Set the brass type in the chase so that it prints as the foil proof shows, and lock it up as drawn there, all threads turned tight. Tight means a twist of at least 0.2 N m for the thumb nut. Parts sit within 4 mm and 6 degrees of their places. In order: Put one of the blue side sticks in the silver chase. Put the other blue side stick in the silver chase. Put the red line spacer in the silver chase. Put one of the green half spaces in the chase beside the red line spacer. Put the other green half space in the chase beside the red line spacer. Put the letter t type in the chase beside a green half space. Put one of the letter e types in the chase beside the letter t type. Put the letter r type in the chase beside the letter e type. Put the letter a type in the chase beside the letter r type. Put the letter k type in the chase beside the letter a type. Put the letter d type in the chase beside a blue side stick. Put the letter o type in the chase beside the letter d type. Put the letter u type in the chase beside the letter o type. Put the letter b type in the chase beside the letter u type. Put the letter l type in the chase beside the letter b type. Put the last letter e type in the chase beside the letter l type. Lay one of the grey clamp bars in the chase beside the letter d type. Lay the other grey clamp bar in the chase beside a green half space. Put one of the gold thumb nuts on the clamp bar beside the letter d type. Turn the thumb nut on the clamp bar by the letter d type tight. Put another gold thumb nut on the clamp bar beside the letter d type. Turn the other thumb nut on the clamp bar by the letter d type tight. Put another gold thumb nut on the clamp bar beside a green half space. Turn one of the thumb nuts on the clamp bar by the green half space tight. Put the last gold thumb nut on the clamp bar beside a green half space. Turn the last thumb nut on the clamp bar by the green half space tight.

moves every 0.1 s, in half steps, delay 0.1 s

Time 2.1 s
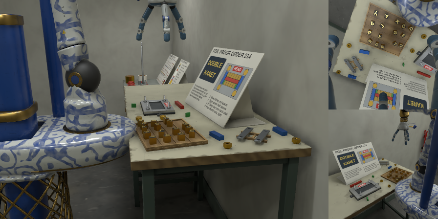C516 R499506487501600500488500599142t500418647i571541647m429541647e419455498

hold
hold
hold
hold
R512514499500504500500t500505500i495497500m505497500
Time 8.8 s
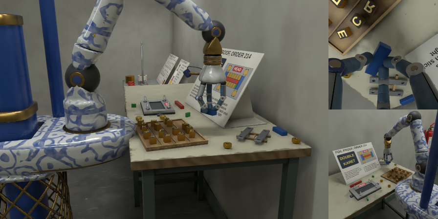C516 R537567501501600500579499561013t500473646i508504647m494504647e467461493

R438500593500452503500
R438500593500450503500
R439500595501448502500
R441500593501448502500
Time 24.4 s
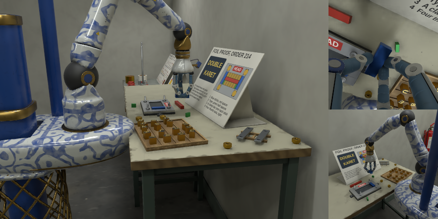C516 R517567556500600500513500401013t500473646i507505648m493505647e458462520

B483530501
B482534501
B481536500
B480538500
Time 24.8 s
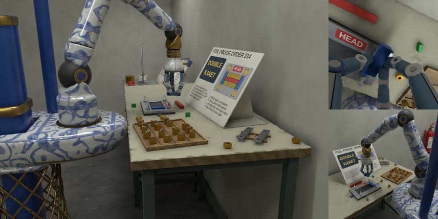C516 R509567567500600500513500401013t500473646i507505648m493505647e451462529

B479538501
B479537501
B481534501
B483532500
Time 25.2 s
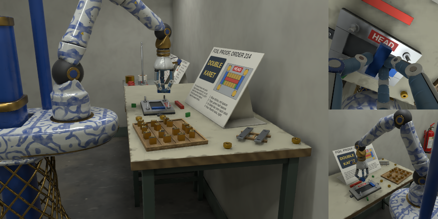C516 R497567583500600500513500401013t500473646i507505648m493505647e438462547

B485528500
B487524500
B490518501
B493512500
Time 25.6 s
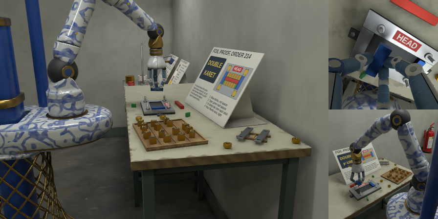C516 R490567593500600500513500401013t500473646i507505648m493505647e431462556

hold
hold
hold
hold
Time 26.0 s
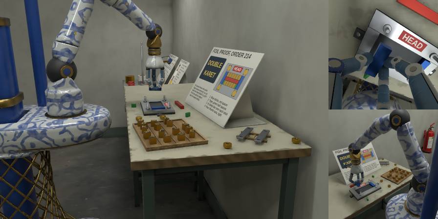C516 R489567594500600500513500401013t500473646i507505648m493505647e430462557

R498502501507500500500
R500506500516500501500
R499514498520500500500
R499522498519498498500
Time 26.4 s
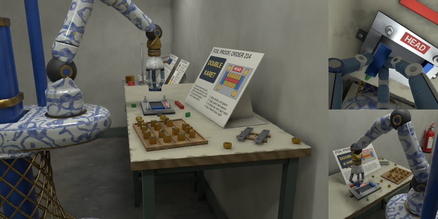C516 R489568594500600507513507401013t500473646i507505648m493505647e430461556

R499522498512498499500
R500518500
hold
R500502500
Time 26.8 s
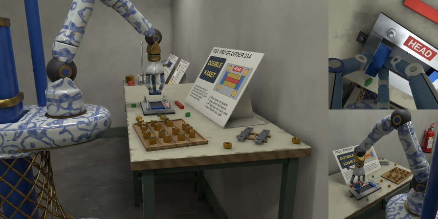C516 R489573594501599514514513402013t500473646i507505648m493505647e431462554

hold
hold
hold
R496500498489504496500
R493502498480506493500
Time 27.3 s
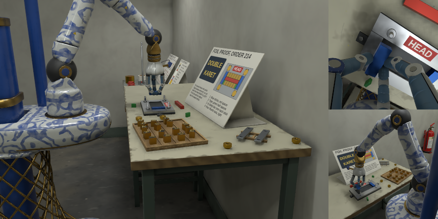C516 R489573594502599511513511401013t500473646i507505648m493505647e431462555

R494506499485504494500
R500508500
R502510499
R500512500
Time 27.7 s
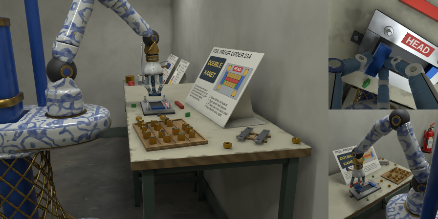C516 R489575594505600504512504401013t500473646i507505648m493505647e430462558

R498512501
R500510500
R500510500
R499510498
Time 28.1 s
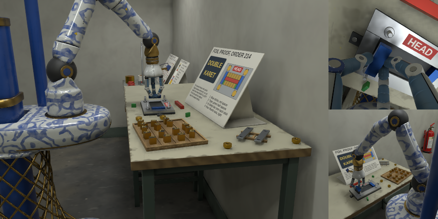C516 R488577594505600504512504401013t500473646i507505648m493505647e431463559

R499512498
R500512500
R501510502
R500508500
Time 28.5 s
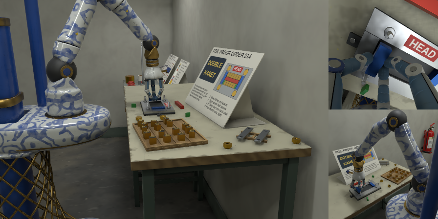C516 R488580594505600504512504401013t500473646i507505648m493505647e433464560

R500508500
R500510500
R500508500
hold
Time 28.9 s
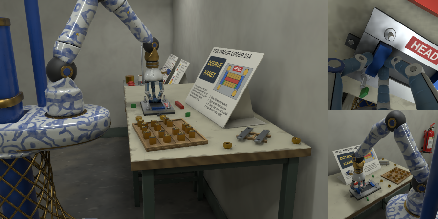C516 R488582594505600504512504401013t500473646i507505648m493505647e434464560

R500502500
hold
hold
hold
Rt500488500i499499498m500499500
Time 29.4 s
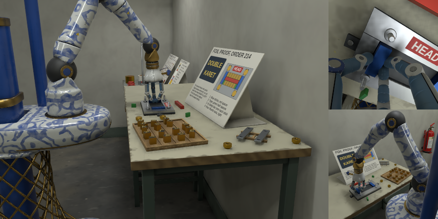C516 R488582594505600504512504401013t500473646i507505648m493505647e434464560

Rt500484500m500498500
Rt500484499i499499497m501498500
Ri499500499m501499500
Rt500501500
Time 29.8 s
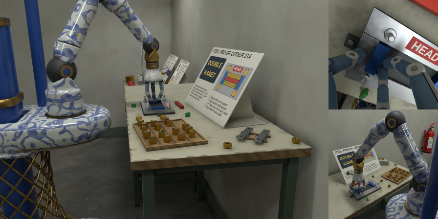C516 R488582594505600504512504401023t500458645i507503645m492504647e434464560

Rt500505501i500500501m501500499
Rt500506501
Ri500500501m501501499
Rm501500499
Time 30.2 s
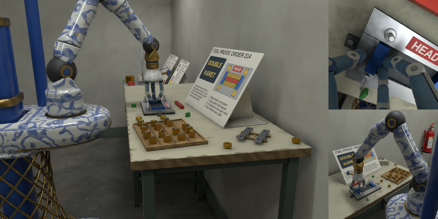C516 R488582594505600504512504401020t500462646i508504647m493504647e434464560

hold
hold
R500498497m500499500
R500492497
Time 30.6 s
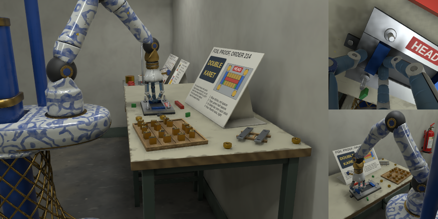C516 R488582594505600504512504401020t500463646i508504647m493504646e434464560

R500478497
R502464499499496498500
R507454500497474500500m501500500
R513452497497448500500
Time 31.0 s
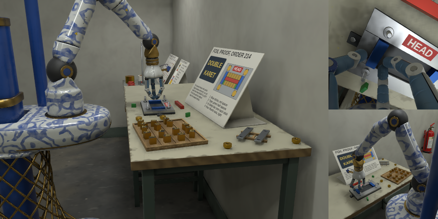C516 R489577593505600504515503401020t500463646i508504647m493504646e431463559

R519460498496424498500
R520474497496408498500
R520484500494402499500
R520490497494402499500
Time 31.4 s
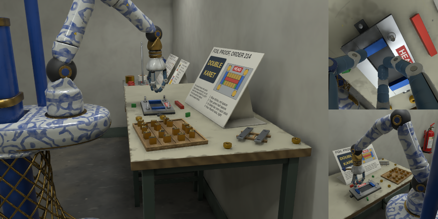C516 R492569593504600504567500426020t500463646i508504647m493504647e431462555

R519492498496402498500
R520494497498400497500
R520496497497400500500
R519498498497402500500
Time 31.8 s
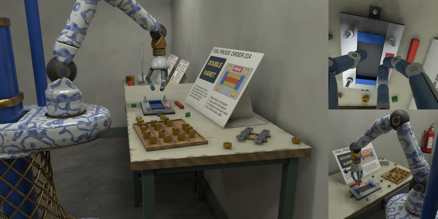C516 R497567592503600503600497498020t500463646i508504647m493504647e436463552

R519500498496400498500
R518498497496400498500
R516500498497400500500
R519500498497402500500
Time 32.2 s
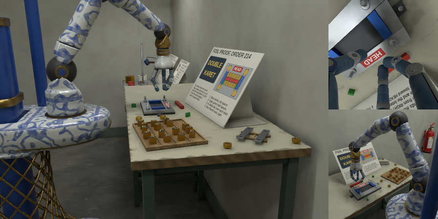C516 R501567592502600502576497565020t500463646i508504647m493504647e441465550

R519500498497402500500
R518500497497400500500
R518500497497400500500
R518502497499400498500
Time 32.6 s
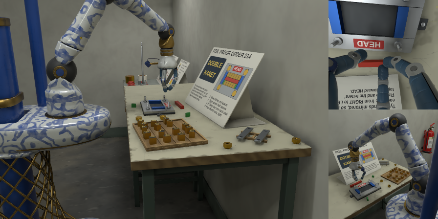C516 R505567591502600501513499599020t500463646i508504647m493504647e446467547

R516504498500402500500
R519504498498400501500
R519506498497400500500
R518508497497402500500
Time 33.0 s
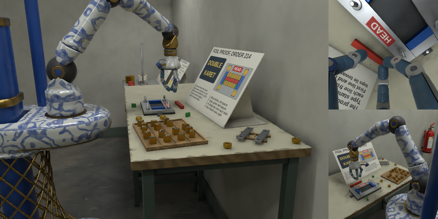C516 R509568591501600501444500583020t500463646i508504647m493504647e451471544

R518510497500400500500
R519514498500400500500
R516520498500402500500
R512522499498408501500e533528477
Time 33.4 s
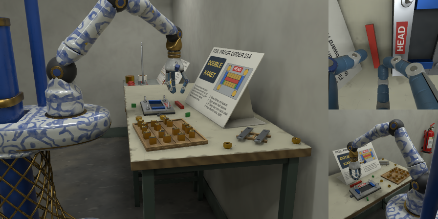C516 R512571590500600500406500533020t500463646i508504647m493504647e456474541

R509524498500420500500
R507528500500436500500
R503530500500462500500
R502528499
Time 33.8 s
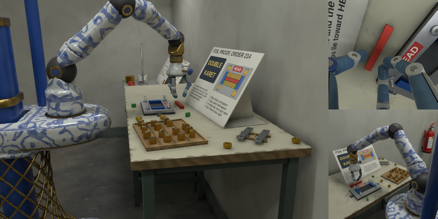C516 R514577590500600500402500480020t500463646i508504647m493504647e462480537

R499518498
hold
hold
hold
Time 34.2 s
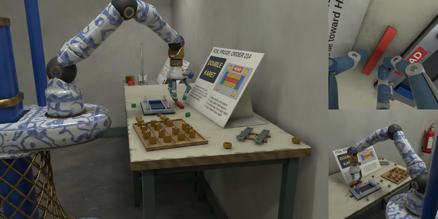C516 R514580590500600500403500478020t500463646i508504647m493504647e464481537

R502506499
R502512499
R502520499
R500524500500502500500
R501520502
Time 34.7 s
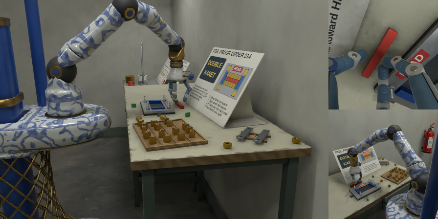C516 R514583590500600500402500478020t500463646i508504647m493504647e465483537

R500512500
R502506499
hold
R500500500
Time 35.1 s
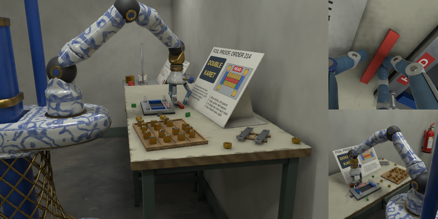C516 R514585590500600500402500479020t500463646i508504647m493504647e466484537

hold
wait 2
Rt500515501
hold
Rt500512500
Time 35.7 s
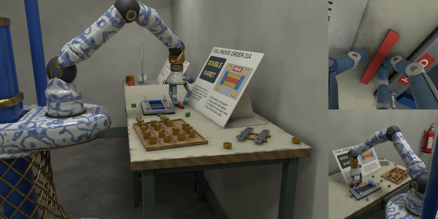C516 R514585590500600500402500479016t500469647i508504647m493504647e466484537

Rt500505500
Rt500506498i498500499
Rt500508497i498499498
Rt500509496i497498498m500498499
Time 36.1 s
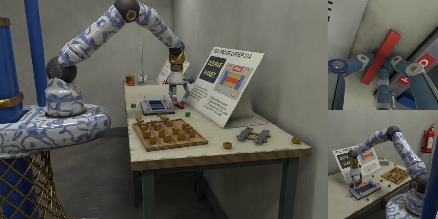C516 R514585590500600500402500479012t500476647i507505647m493505647e466484537

Rt500509496m501497499
Ri497495497m501495498
Ri497493497m502493498
hold
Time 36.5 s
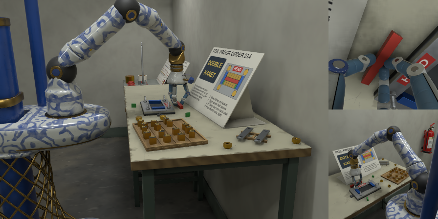C516 R514585590500600500402500479011t500478646i507506647m493506647e466484537

hold
R500482500
R500464500500504500500
R499448498500524500500
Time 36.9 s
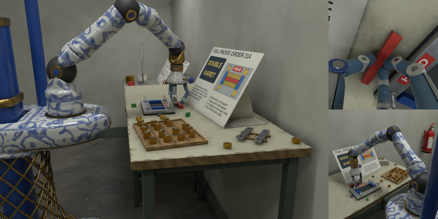C516 R514583590500600500402500479011t500477646i507505646m493505647e465482537

R496444498500548500500
R490450497500570500500
R486462495500588500500
R485472494500594500500
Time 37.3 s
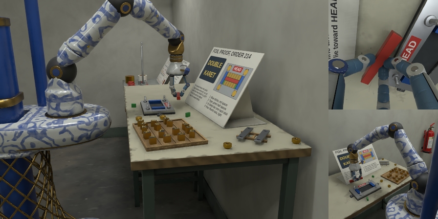C516 R513573589500600500402500518011t500477646i507505646m493505647e458476539

R484478492500596500500
R481482492498596501500
R478486491498596501500
R477492490500596500500
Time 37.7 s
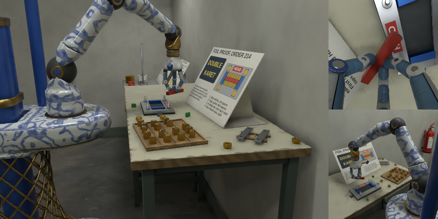C516 R509568588500600500437500578011t500477646i507505646m493505647e451470542

R477494490500598500500
R477496490498596501500
R477498490498596501500
R477500490500596500500
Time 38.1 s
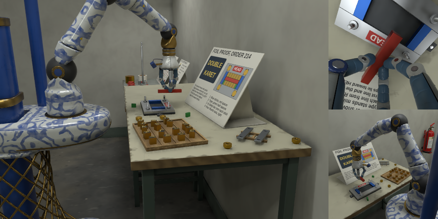C516 R504567586500600500503500600011t500477646i507505646m493505647e445466545

R476502491500596500500
R476504491500596500500
R476506488498598501500
R476510488498596501500
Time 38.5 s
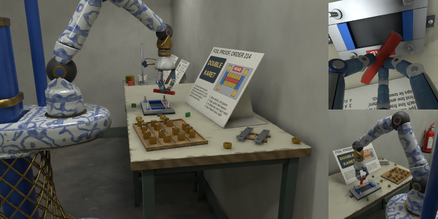C516 R500568584500600500560500580011t500477646i507505646m493505647e440464546

R477518490500590500500
R480524493500576500500
R485528494500558500500
R492530496498532501500
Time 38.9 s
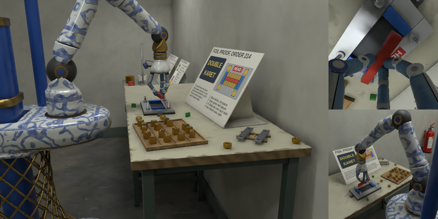C516 R495572582500600500597500523011t500477646i507505646m493505647e437463549

R498528497
R500516500500502500500
R500506500
hold
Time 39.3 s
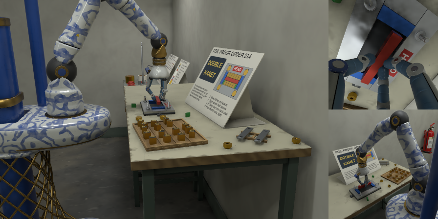C516 R494577582499600500599501513011t500477646i507505646m493505647e439464550

hold
R500498500500498497500
R498498501507496492500
R497500502511494489500
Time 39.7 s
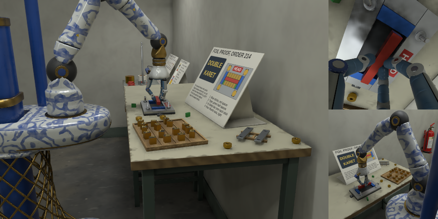C516 R494577582501600501599499514011t500477646i507505646m493505647e438463549

R498500501508496491500
hold
R500504500
R499508498
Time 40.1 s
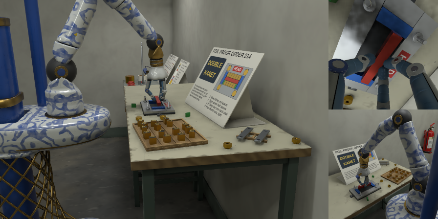C516 R494578582506600506598493516011t500477646i507505646m493505647e436462548

R499506496
R501504494
R502504496497500500500
R500506500492500499500
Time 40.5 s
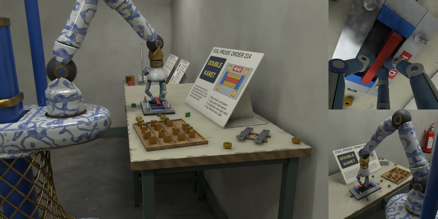C516 R494579581506600505599493516011t500477646i507505646m493505647e437463548

R500508503492500499500
R500508503494500499500
R500508500
R500508500
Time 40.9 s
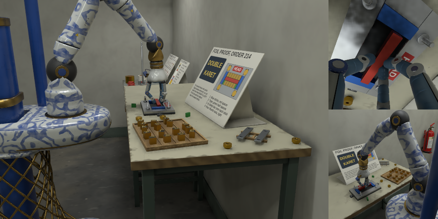C516 R494581582506600500598494516011t500477646i507505646m493505647e438464551

R500508500
R500508500
hold
hold
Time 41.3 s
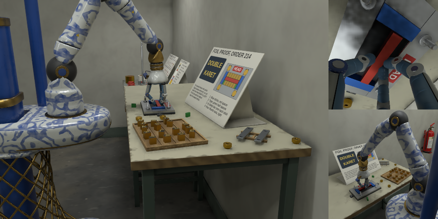C516 R494583582506600500598494516011t500477646i507505646m493505647e439464551

hold
Rt500485499i500498500m501499499
Rt500487499i500497501m501498499
Rt500488498i500497501m502498499
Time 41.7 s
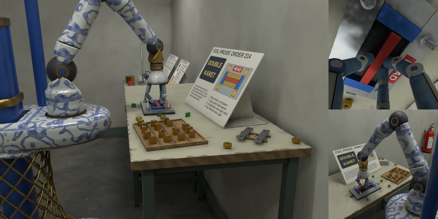C516 R494583582506600500598494516016t500468646i507503647m493503647e439464551

Rt500493499i499500500m501500499
Rt500499501i499501499m500501500
Rt500502502
Rt500504502
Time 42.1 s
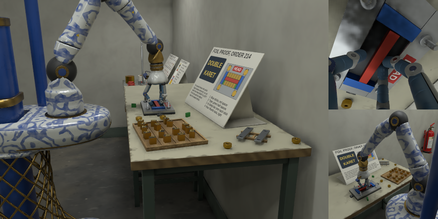C516 R494583582506600500598494516019t500463646i507503647m493504646e439464551

hold
hold
hold
R500498500
R503494500
